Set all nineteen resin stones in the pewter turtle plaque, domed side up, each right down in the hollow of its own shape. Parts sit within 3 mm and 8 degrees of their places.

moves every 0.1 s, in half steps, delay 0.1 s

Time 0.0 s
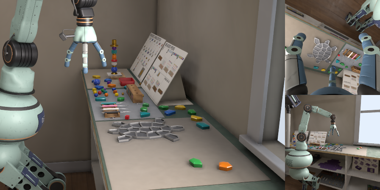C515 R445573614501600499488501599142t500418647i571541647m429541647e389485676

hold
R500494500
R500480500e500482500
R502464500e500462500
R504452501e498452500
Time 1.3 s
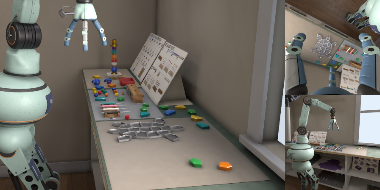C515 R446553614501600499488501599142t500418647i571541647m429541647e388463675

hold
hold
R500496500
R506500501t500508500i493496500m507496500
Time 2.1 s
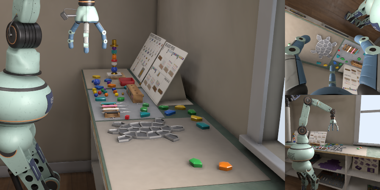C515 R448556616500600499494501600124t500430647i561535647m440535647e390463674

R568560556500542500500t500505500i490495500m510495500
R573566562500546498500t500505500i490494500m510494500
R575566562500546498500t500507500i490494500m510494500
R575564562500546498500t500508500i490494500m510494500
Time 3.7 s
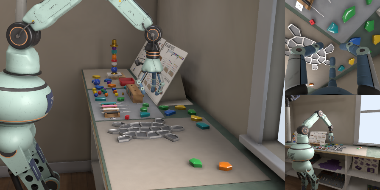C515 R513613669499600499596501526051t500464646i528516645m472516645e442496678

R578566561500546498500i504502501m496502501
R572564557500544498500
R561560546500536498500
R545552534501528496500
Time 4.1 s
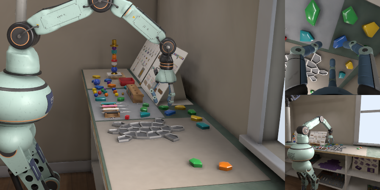C515 R528627682499600500600501493063t500461647i534520647m466520647e454515684

R525532516501514496500
R509514504500506498500
hold
R502500499
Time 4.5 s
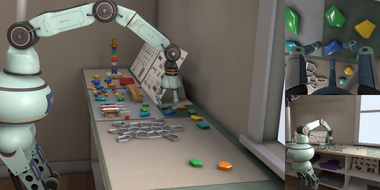C515 R533633686500600500599500483063t500461647i534520647m466520647e458526686

hold
hold
R500500500
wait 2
R500510500500498500500t500505500i495497500m505497500
R500518500
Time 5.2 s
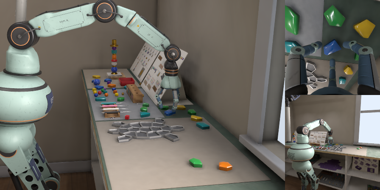C515 R533634686500600500599500483063t500461647i534520647m466520647e458526686

R500522500500498500500t500501500i499499500m501499500
R500520500t500504499i494497498m506497498
R500514500t500501500i499500500m501500500
R500508500
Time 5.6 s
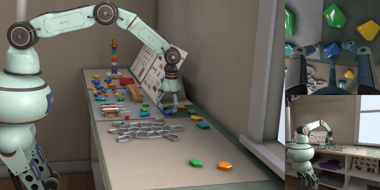C515 R533638686500600500599500485055t500464646i530518647m470517647e459529686

hold
Ri501500500m499500500
Rt500505500i496497500m504497500
hold
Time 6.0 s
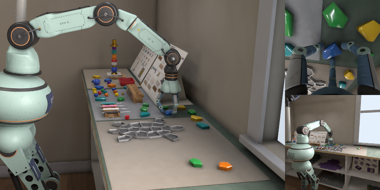C515 R533639686500600500599500485052t500466646i529517647m471517647e459530686

hold
Rt500505500i496498500m504498500
Rt500504500i496498500m504498500
Rt500501500i499500500m501500500
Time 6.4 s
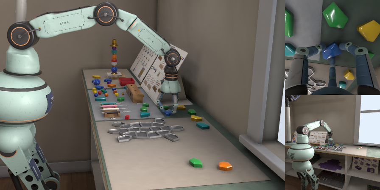C515 R533639686500600500599500485041t500472646i525514647m475514647e459530686

Rt500503499i495497498m505497498
Rt500506497i492495496m509495496
Rt500506498i492495497
R500492500t500506498i492496497m508495497
R500484500
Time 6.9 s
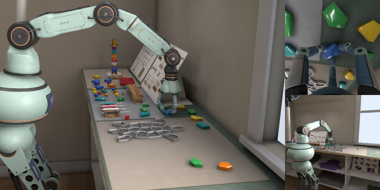C515 R533639686500600500599500485038t500473646i523513646m477514646e459530686

R500476500i493496498
R500470500
R500472500
R500480500
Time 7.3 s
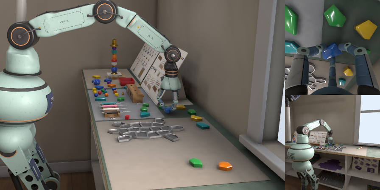C515 R533634686500600500599500485037t500473646i523513646m477514646e458526686

R500488498
hold
R500500500
hold
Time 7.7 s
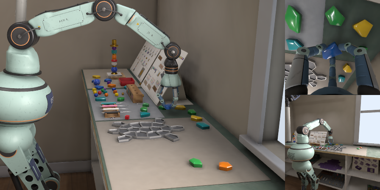C515 R533631685500600500599500485037t500473646i523513646m477514646e458524686

R498498500
R495492495500496500500
R489484485500492500500t500506498m507494497
R471476466500482500500
R456472446500470500500
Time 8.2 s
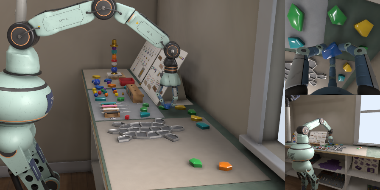C515 R532630684500600500599500487037t500473646i523513646m477513646e457522685

R442480428502460500500
R435492416502454500500
R433500413500452502500
R433500415500452502500
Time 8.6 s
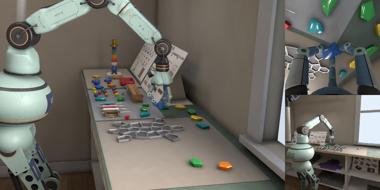C515 R520626669501600501599499516037t500473646i522513646m476513646e451510678

R431500415500452500500
R431500415500452500500
R434508418500454502500
R439518421500456502500
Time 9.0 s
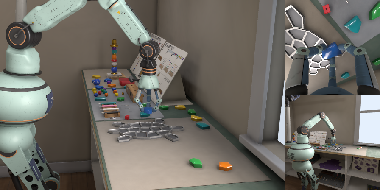C515 R505626650501600501587499550037t500473646i522513646m476513646e445502668

R450528436500464500500
R464532454498474500500
R479524476498486501500
R494514492500494502500
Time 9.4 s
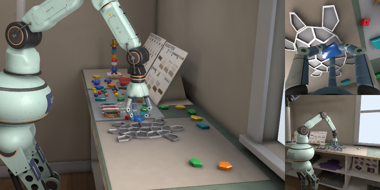C515 R494631636500600501570499571037t500473646i522513646m476513646e443502659

R499506498
R500502500
hold
hold
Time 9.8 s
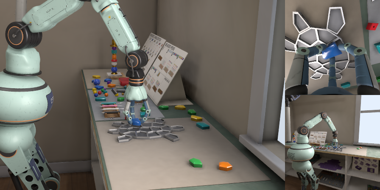C515 R493633635500600500568500573037t500473646i522513646m476513646e443503658

hold
R503502513
R504502526
R503504519
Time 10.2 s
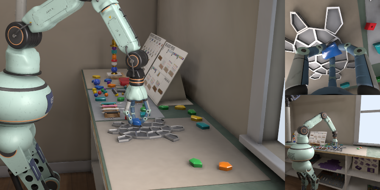C515 R494634637500600500569500573037t500473646i522513646m476513646e443503659

R502504507
R500506500i494495498m507495498
R500508500
R500510500
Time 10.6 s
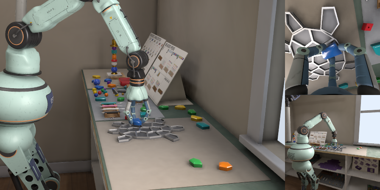C515 R494635639500600500569500573037t500473646i522513646m476513646e444504660

R500508500t500505499i495496498m506496498
Rt500502499i498499499m502499499
R500502500t500499500i501501500m499501500
Rt500497500i503502500m497502500
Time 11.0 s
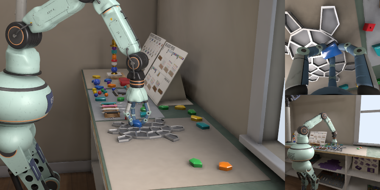C515 R494636639500600500569500573038t500472646i523513646m476513646e445505660

Rt500497500
hold
hold
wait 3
R500486502
